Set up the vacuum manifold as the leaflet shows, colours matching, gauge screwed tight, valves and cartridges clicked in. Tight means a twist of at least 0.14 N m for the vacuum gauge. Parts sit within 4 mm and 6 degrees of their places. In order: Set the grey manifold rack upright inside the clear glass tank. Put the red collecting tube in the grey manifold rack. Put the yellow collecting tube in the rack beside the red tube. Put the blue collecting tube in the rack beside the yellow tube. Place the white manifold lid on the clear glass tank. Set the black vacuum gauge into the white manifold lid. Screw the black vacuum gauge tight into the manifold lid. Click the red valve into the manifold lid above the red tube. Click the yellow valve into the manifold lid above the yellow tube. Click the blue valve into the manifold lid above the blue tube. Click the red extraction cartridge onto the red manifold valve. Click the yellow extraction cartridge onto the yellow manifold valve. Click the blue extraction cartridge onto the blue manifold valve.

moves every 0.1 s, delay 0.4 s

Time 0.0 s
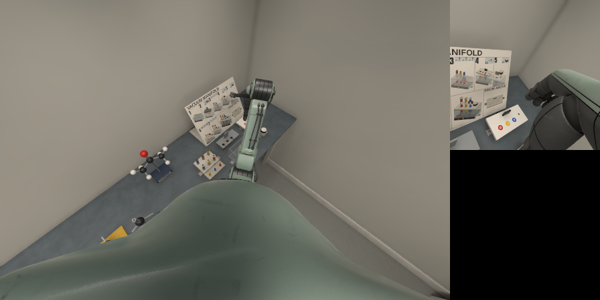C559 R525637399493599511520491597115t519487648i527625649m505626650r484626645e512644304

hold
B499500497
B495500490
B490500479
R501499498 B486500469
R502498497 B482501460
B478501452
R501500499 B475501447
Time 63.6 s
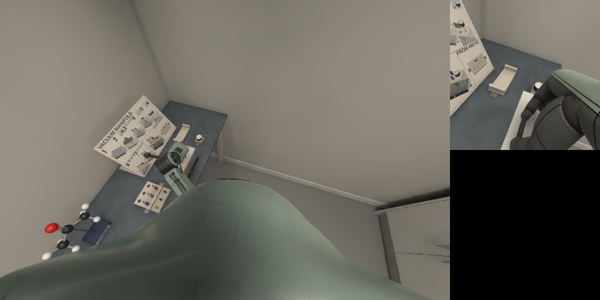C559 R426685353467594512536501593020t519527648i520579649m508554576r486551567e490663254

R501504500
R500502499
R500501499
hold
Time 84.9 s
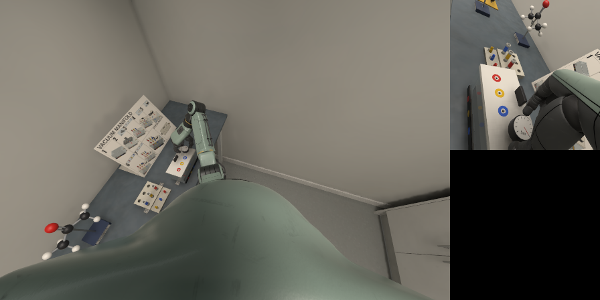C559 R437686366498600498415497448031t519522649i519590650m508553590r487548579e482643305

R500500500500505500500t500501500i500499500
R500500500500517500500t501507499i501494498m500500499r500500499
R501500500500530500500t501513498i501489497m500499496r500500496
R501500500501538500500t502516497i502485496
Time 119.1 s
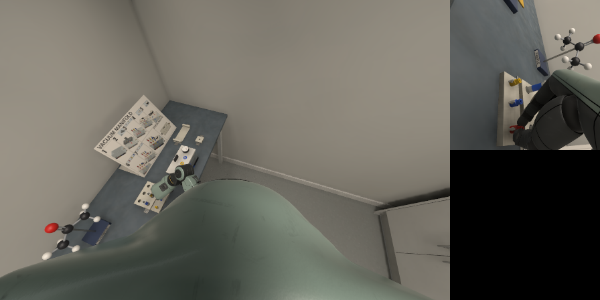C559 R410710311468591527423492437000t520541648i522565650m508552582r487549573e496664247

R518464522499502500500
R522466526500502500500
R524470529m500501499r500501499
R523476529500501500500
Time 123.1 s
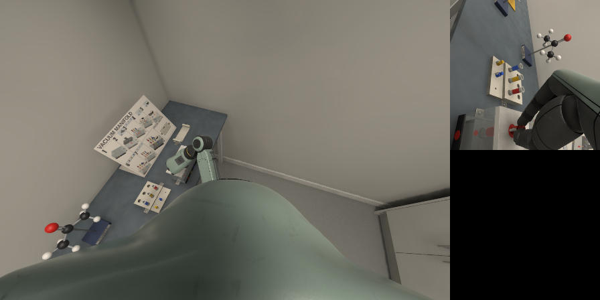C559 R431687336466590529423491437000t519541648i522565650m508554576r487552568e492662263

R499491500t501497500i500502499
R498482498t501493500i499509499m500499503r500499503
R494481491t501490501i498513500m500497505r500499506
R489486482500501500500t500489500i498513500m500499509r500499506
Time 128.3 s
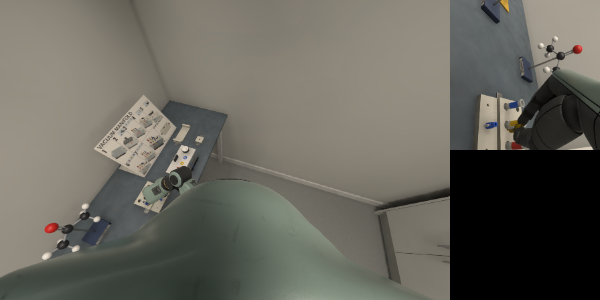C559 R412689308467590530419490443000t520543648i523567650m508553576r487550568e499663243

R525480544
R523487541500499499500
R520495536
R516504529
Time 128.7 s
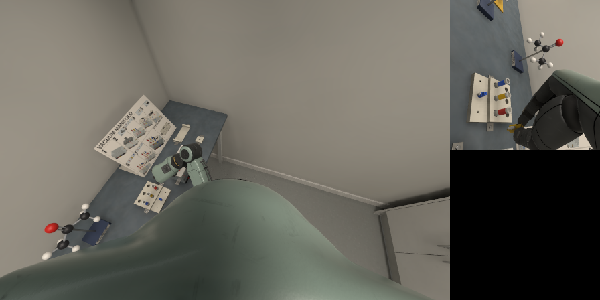C559 R423677327467590529419489442000t520543648i522567650m508554576r487551567e492663259

R512512521
R507518512
R503520505
R501514502
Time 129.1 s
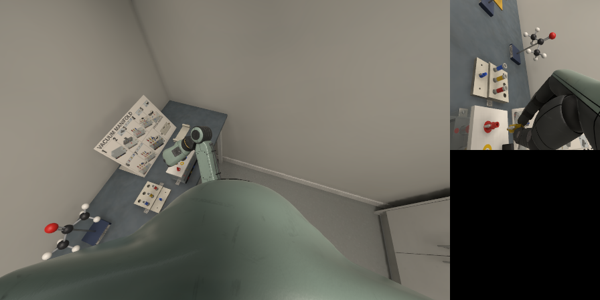C559 R432675342467590528420489441000t520543648i522567650m508554576r487551567e491660272

hold
hold
hold
R501501500500496501500t502509497
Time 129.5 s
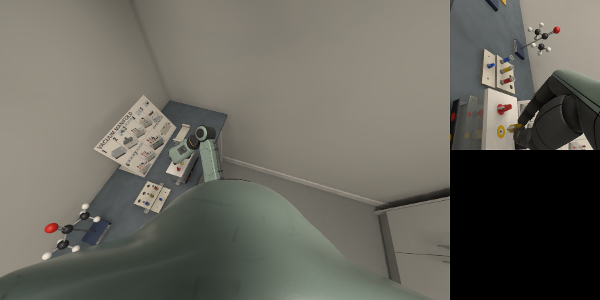C559 R434682346468590528420490441000t520543648i522567650m508554576r487551567e491660272

R502502500501493502500
R502502501501494502500
R501503500500496501500
R500504500
R500505500
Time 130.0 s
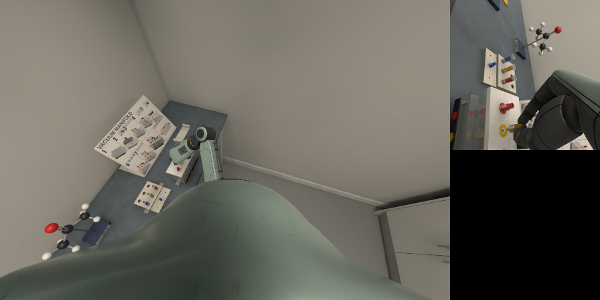C559 R435682346466590528422489438000t520543648i522567650m508554576r487551567e491660274

R500505500
R500504499
hold
R500501500
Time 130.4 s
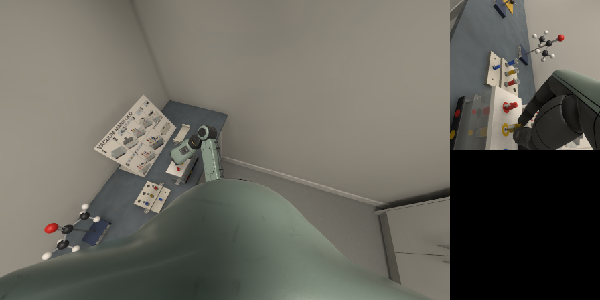C559 R435684346463589526425488434000t521543648i522567650m508554576r487551567e491659274

hold
hold
R499503501500497500500
R499504501500496500500
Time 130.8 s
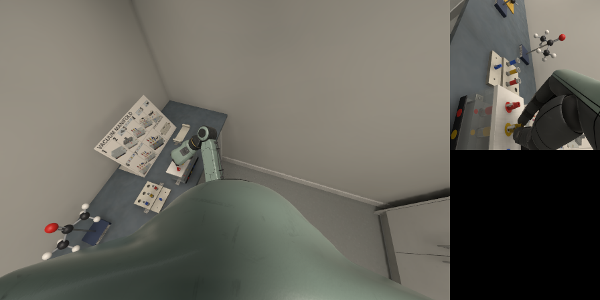C559 R435685346463589526425489434000t521543648i522567650m508554576r487551567e491660274

R499505501500497500500
R499506500
R500506500
R500506500
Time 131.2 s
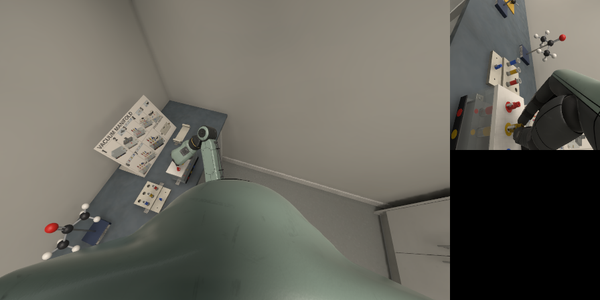C559 R434686346462589525427489432000t520543648i522567650m508554576r487551567e491659275

R500505500
R500504500
hold
hold
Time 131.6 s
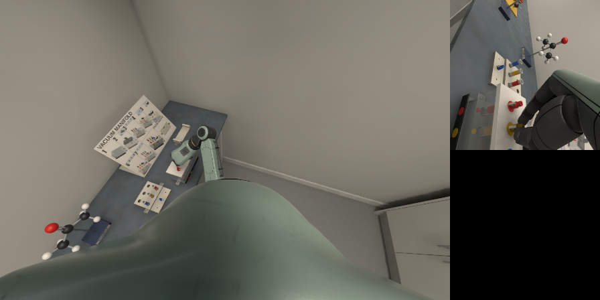C559 R434687346462589525428489431000t519544648i522567650m508554576r487551567e491659275

Rt502504499i501495498
R500503500t499500500i500500501
Rt500499500i500501500
hold
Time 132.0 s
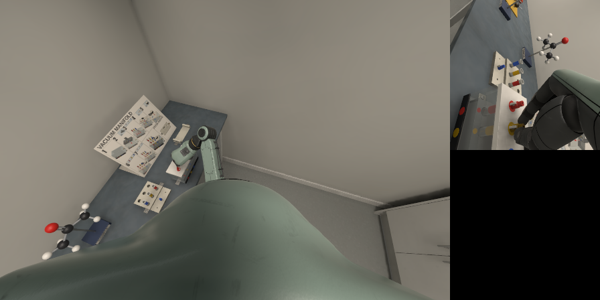C559 R434687346462589525428489431000t519543648i522568650m508554576r487551567e491659275

R499502501t501499500i500500499
R499499501t501498500i500501500
R499490500t501495500i499505500m500500501r500500501
R499480498t501489501i498512500m500500502r500498506
R495478492500501500500t500487501i498513500m500498508
R490482485t500491501m500499505r500499507
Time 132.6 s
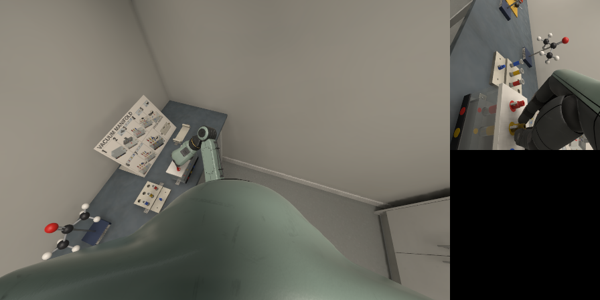C559 R434687346462589525428489431001t519542648i522570650m508554576r487551567e491659275

R485490475500501499500t500497500m500499508r500499506
R480499467500502499500m500500506r500499505
R475508460500503500500m500500506r500499503
R473514455500503500500r500500502
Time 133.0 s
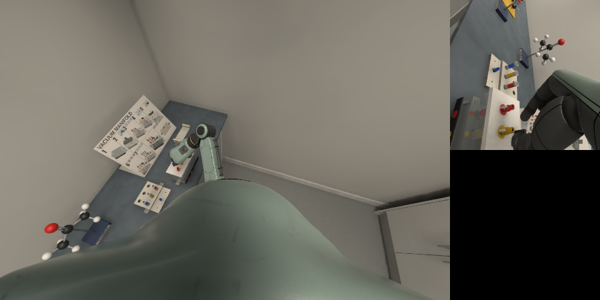C559 R433680344463589525428489432019t519530648i520582650m508553581r487549573e490659274

R473519455500503499500
R474523456
R476526459500502500500
R478528463499503500500
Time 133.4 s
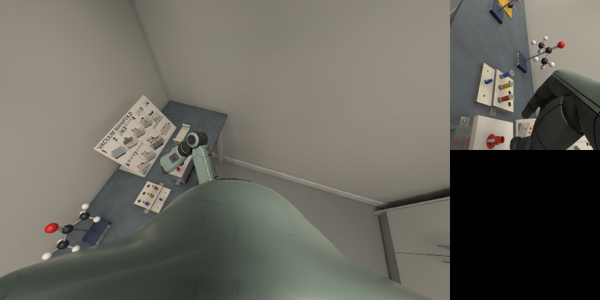C559 R423681329465590527425490435021t519529648i520584650m508552588r487548579e491662260

R481528469
R485527476500502501500
R491525485
R495522491
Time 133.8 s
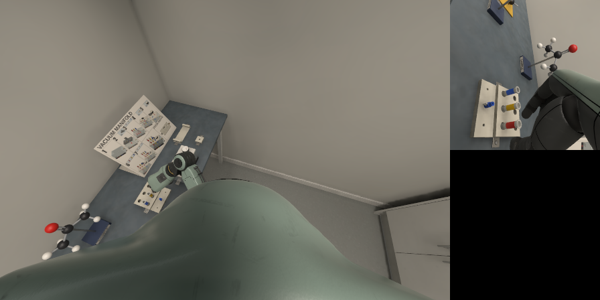C559 R412691310468591528422492438021t519529648i520584650m508552589r487548580e497664246

R498513497
R500504500500500500500
hold
R500500500
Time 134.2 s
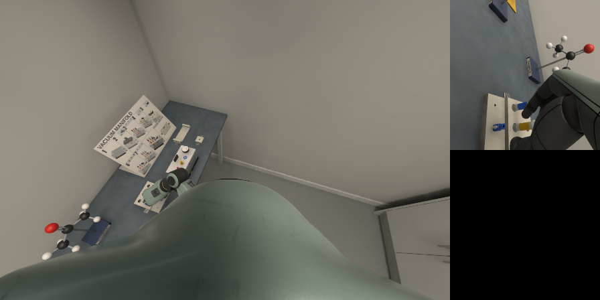C559 R407702301469591529421492440021t519529648i520584650m508552589r487548580e501663241

R500501500t500501500i500498500
R500507499500501500500t500504500i500495500
R499513499500501501500
R500514500t500504500i501495500
R500512500t500503500i501495500
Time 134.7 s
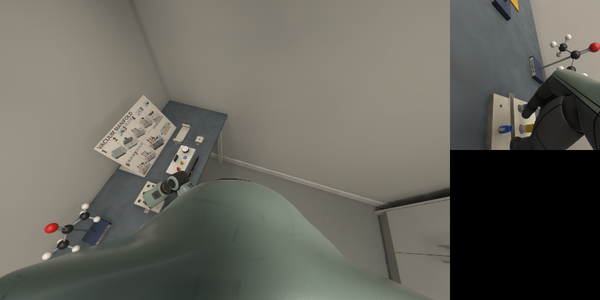C559 R406704301469591529421492440021t519529648i520584650m508552589r487548580e501663241

R500507500t500503500i501495500
Rt500503500i500495500
Rt500503500i500495500
Rt500504500i500495500
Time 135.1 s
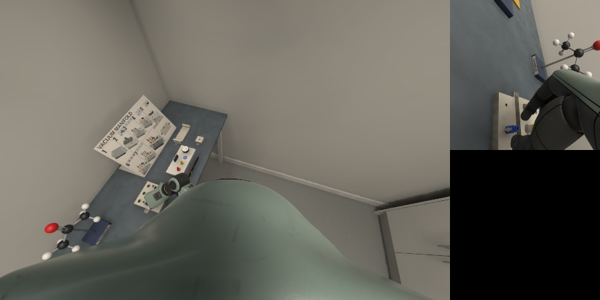C559 R406709300468590529420491441013t520533648i521578650m508552589r487548580e501663240

Rt500504500i501495500
Rt500504500i501495500
Rt500504500i501495500
Rt500504500i501494500
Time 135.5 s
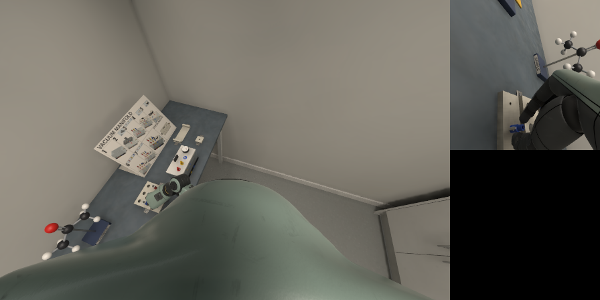C559 R406711300468590529420491441007t520537648i521572650m508552589r487548580e501663240

Rt500502500i500497499
Rt500505498i501493497m500500498r500500498
Rt501510496i502490495m500500496r500500496
Rt501512496
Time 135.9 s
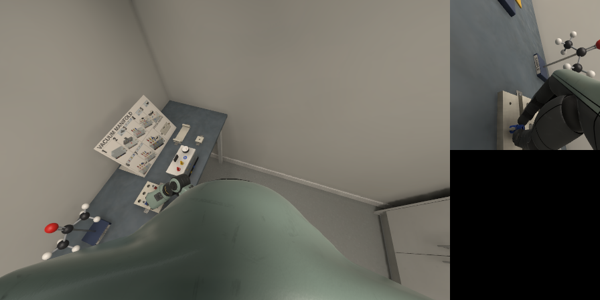C559 R406711300468590529420491441000t520541649i522567651m508552589r487548580e502663240

Rm500500496r500500496
Rt501509497m500500496r500500497
R500498500m500500496r500500497
R501488501m500500496r500501497
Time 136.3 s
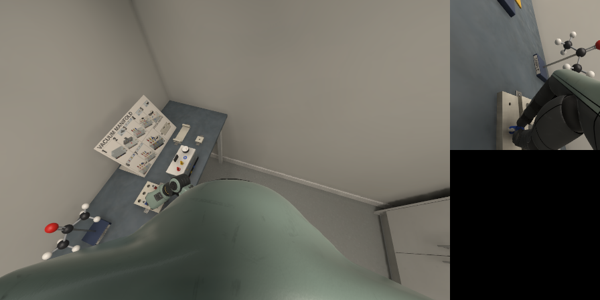C559 R406711300468590529420491441000t520541648i522565651m508553586r487549577e502663240

R502477504
R507470513m500500496r500501497
R512468522
R517466531m500501498r500501497
